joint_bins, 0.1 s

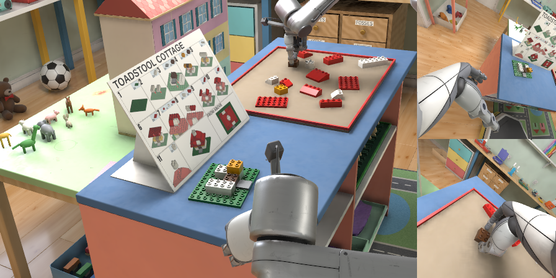R joints 48 109 -90 98 70 -68 132, 336 -824 36, 0 -1 -100, -47 -88 1, 21, tips 14 25 134, 16 76 135, 7 47 80, -11 43 71. L joints 51 69 -41 74 -62 82 -157, 603 298 176, -53 -63 -57, -83 25 50, 104, tips 9 10 133, 25 -112 135, 6 -113 135, -11 -113 131. Torso joints 588. Base. Camera 719 974 716, -3 -88 -48, -100 7 -7

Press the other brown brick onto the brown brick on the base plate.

128 127 128 128 128 128 128 37 128 128 128 128 127 128 128 128 128 128 128 128 128 128 128 128 128 128 128 255 128 128 128 128 128 128 128 128 128 128 128 128 128 128 128 128
